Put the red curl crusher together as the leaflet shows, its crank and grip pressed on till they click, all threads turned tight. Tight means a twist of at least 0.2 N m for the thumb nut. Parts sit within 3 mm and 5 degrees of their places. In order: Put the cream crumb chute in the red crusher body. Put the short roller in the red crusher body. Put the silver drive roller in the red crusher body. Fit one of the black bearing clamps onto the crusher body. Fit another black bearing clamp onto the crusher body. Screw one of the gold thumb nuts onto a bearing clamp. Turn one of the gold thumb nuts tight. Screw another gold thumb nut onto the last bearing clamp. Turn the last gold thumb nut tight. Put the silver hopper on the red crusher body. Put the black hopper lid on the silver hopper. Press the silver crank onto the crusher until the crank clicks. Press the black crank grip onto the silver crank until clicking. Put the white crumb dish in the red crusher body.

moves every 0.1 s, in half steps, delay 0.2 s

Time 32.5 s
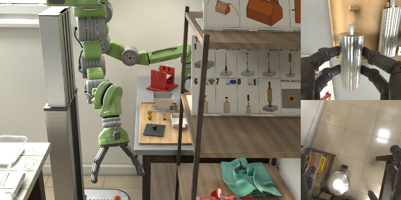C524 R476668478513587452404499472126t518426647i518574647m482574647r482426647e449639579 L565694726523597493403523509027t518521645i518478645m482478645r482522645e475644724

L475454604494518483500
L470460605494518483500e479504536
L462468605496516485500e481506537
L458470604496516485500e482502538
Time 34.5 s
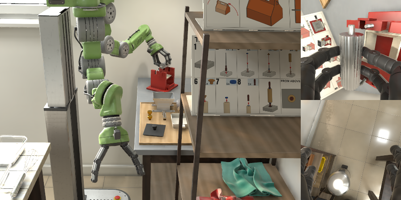C524 R476668478513587452404499472126t518426647i518574647m482574647r482426647e450639579 L531680798554577466435564541027t518522645i518478645m482478645r482522645e459643753

L497498500
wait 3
L497504494
L497510492501502499500
L497520494
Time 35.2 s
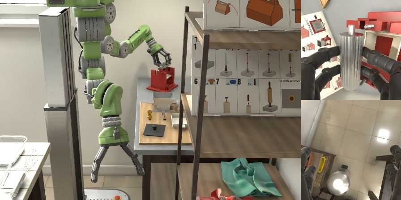C524 R476668478513587452404499472126t518426647i518574647m482574647r482426647e450639579 L531681797554577466435564541027t518522645i518478645m482478645r482522645e459644753

L497524500
L497528500
L497528500
L497528500500500500500
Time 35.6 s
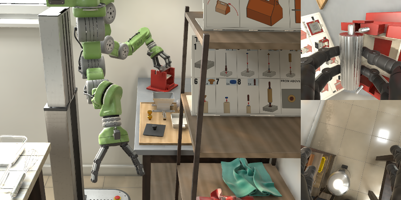C524 R476668478513587452404499472126t518426647i518574647m482574647r482426647e450639579 L531686797554577465436564542027t518521645i518478645m482478645r482522645e458646752

L497526500
L496524501
L496520501
L496512501
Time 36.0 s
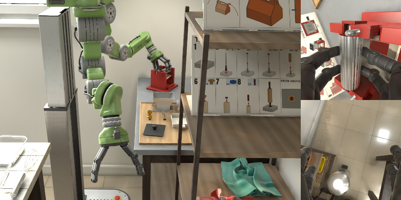C524 R476668478513587452404499472126t518426647i518574647m482574647r482426647e450639579 L531692797554577465436564542027t518521645i518478645m482478645r482522645e458648752

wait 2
Lt500473487i500540479m500539479r500461479
Lt500490497i500515496m500515496r500485496
Lt500501500i500500501m500500501r500500501
L497500500t500501500i500499500m500499500r500501500
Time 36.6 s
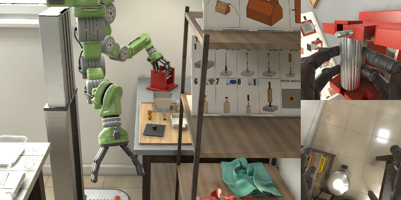C524 R476668478513587452404499472126t518426647i518574647m482574647r482426647e450639579 L531694797554577466436564542028t518522645i518478645m482478645r482522645e458648752

Lt500501499i500499499m500499499r500501499
Lt500502500i500499499m500499499r500501499
L497500500t500505500i500496500m500496500r500505500
Lt500506501i500495500m500495500r500506501
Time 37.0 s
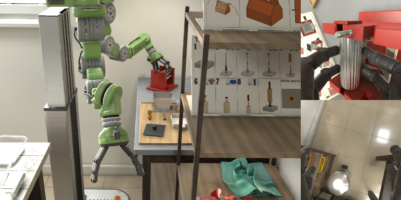C524 R476668478513587452404499472126t518426647i518574647m482574647r482426647e450639579 L531694797554577466436564542034t518524645i518474646m482474646r482524646e458648752

hold
Lm500497501
Li500499501
Lr500501500
hold
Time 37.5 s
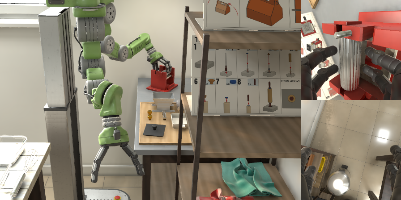C524 R476668478513587452404499472126t518426647i518574647m482574647r482426647e450639579 L531694797554577465436564542045t518530646i518469646m482469647r482530646e458648752

Lt500501501
hold
hold
hold
L485480510
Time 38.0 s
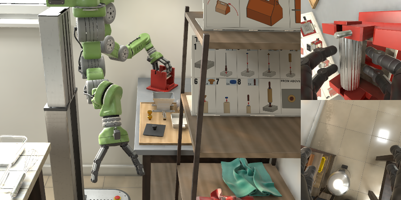C524 R476668478513587452404499472126t518426647i518574647m482574647r482426647e450639579 L531694797554577465436564542046t518531647i518469647m482469647r482530646e458648752

L475458515499500501500t500499500i500502500m500502500r500499500
L490434504500498511500i500501500m500501500
L517420483500494523500
L546416464500492531500
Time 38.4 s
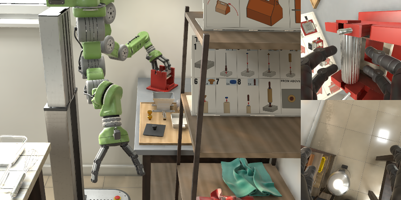C524 R476668478513587452404499472126t518426647i518574647m482574647r482426647e450639579 L528689798553577465435564541045t518531647i518470647m482469647r482530646e458645753

L564424451501490537500
L575434439502490535500
L577446427503490537500
L569468417505490535500
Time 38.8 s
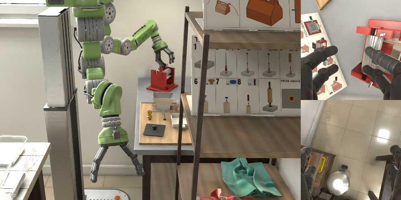C524 R476668478513587452404499472126t518426647i518574647m482574647r482426647e450639579 L538673791537588470420546537044t518530647i518470647m482470647r482530646e468634752

L562488407505488535500
Re500498500 L552510400506488534500e556480462
L545522399508488532500e553488460
L538536398509486534500
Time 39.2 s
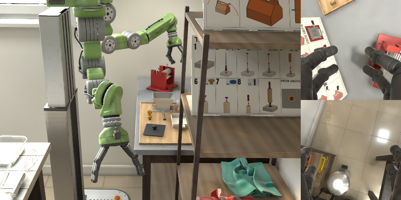C524 R476668478513587452404499472126t518426647i518574647m482574647r482426647e450639579 L551668773515596475408523532044t518530647i518470647m482470647r482530646e481626746

L534542399509486534500
L525550399510486532500
L518550401512488531500
L507556401512488531500
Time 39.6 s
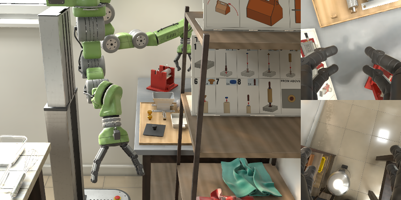C524 R476669478513587452404499472126t518426647i518574647m482574647r482426647e450639579 L559676752493598483403497523044t518530647i518470647m482470647r482530646e491623737

L500558402513488529500
Re500498500 L490562407516488529500e546508450
L484564410516488529500
L480562417515488528500
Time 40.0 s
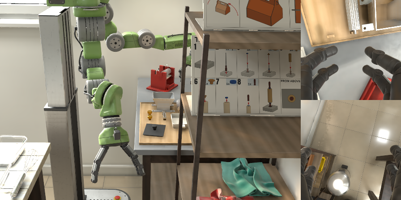C524 R476668478513587452404499472126t518426647i518574647m482574647r482426647e449639579 L559688731472596491405473513044t518530647i518470647m482470647r482530646e501622727

L482554427513490524500
L485540446510492515500
L488526466507496510500
L493512485
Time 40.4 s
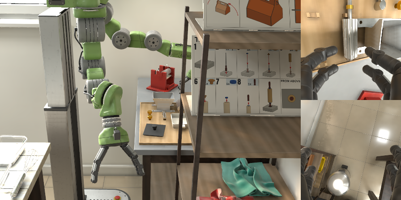C524 R476669478513587452404499472126t518426647i518574647m482574647r482426647e449639579 L555700715454589499411454502044t518530647i518470647m482470647r482530646e511621718

hold
L496500501
hold
hold
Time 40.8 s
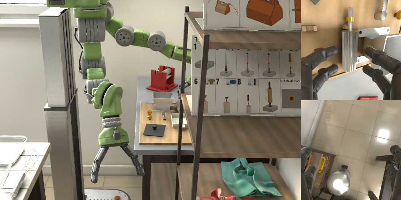C524 R476668478513587452404499472126t518426647i518574647m482574647r482426647e449639579 L555702711452587500413452500044t518530647i518470647m482470647r482530646e512621716

hold
hold
L497498503
L499500504
hold
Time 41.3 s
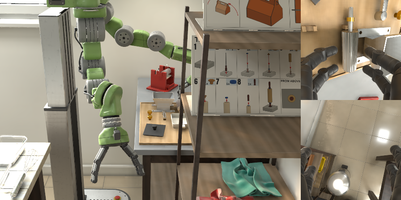C524 R476669478513587452404499472126t518426647i518574647m482574647r482426647e449639579 L555703711452588500412452500044t518530647i518470647m482470647r482530646e512621716

hold
hold
L486514503
L477528503
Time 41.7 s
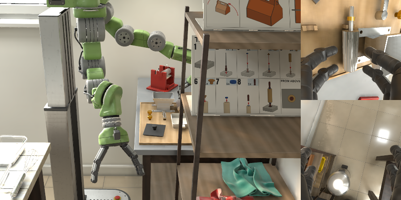C524 R476668478513587452404499472126t518426647i518574647m482574647r482426647e449639579 L555703712452588500412452500044t518530647i518470647m482470647r482530646e512621716

L472538503
L476534502
L479530502
L483524503t500497500i500503500m500503500r500498500
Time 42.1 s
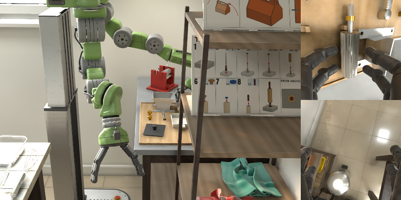C524 R476668478513587452404499472126t518426647i518574647m482574647r482426647e449639579 L551710712452588500412452500044t518530647i518470647m482470647r482530646e509626717

L492516503t500493498i500509498m500509498r500492498
L499508501t500485495i500522493m500521493r500480494
Lt500501500i500499500m500500501r500500501
Li500496501m500496501r500504502
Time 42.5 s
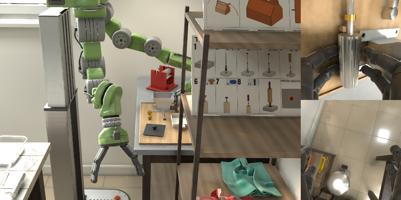C524 R476669478513587452404499472126t518426647i518574647m482574647r482426647e449639579 L549713712452588500412452500031t518523645i518476646m482476645r482523645e508628717

Lr500504501
Lt500499501i500502501m500502501r500501501
Lt500496500i500504500m500505500r500499500
Lt500495500i500505500m500505500r500499500
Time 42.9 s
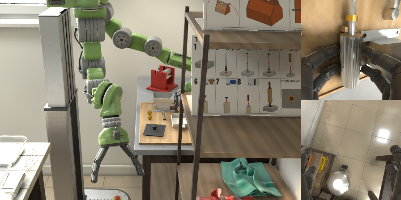C524 R476668478513587452404499472126t518426647i518574647m482574647r482426647e449639579 L549713712452588500412452500038t518527647i518473647m482473647r482527647e508628717

Lt500495500i500502500m500501500
Lt500492497i500512496m500512496r500488496
Lt500477490i500533485m500533485r500466486
Lt500465481i500548470m500549469r500453472
Lt500463479i500551466m500551465r500451469
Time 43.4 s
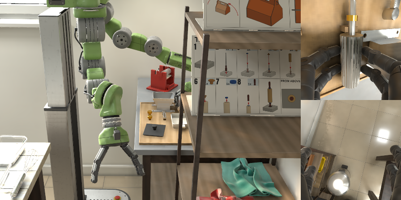C524 R476669478513587452404499472126t518426647i518574647m482574647r482426647e449639579 L549713712452588500412452500030t518523646i518477646m482477647r482524646e508628717

Lm500551465r500452469
Lt500465480m500551466r500453470
hold
Lt500465481i500550467
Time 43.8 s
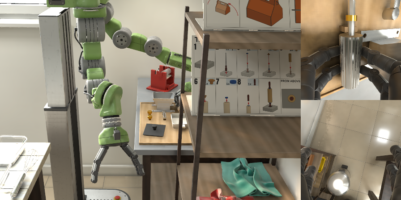C524 R476668478513587452404499472126t518426647i518574647m482574647r482426647e449639579 L549714712452588500412452500028t518521645i518477646m482477646r482522645e508628717

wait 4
L497496503
hold
hold
hold
L499470501e497500500
L503444503499500499500
L504418507493502490500
Re501502499 L499402516487506482500e446498515
